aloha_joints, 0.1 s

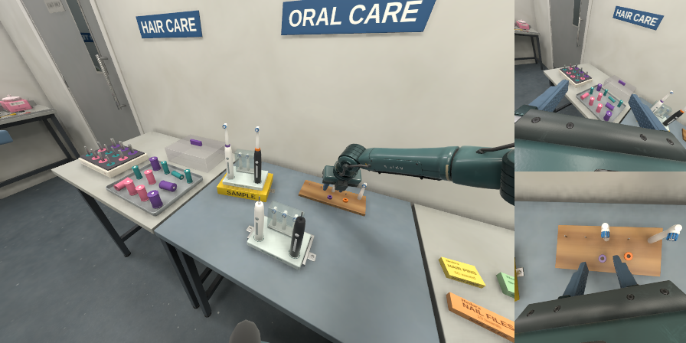R joints 98 40 -121 74 -101 50 57, 641 -319 75, 44 -11 -89, -25 -97 0, 46. L joints 6 49 48 133 -125 79 15, 413 464 392, 97 11 -19, 12 -99 4, 110. Torso joints 374. Base. Head -3 34. Camera 118 -5 520, 82 -4 -57, -5 -100 0
[0.110, 0.861, 0.837, 2.329, -2.180, 1.384, 0.262, 1.00, 1.705, 0.701, -2.104, 1.293, -1.760, 0.871, 0.991, 0.42, 0.374, 0.000, 0.000, 0.000, -0.052, 0.601]

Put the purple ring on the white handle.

[0.110, 0.861, 0.837, 2.329, -2.180, 1.384, 0.263, 1.00, 1.698, 0.700, -2.105, 1.292, -1.768, 0.864, 1.000, 0.42, 0.374, 0.000, 0.000, 0.000, -0.051, 0.601]
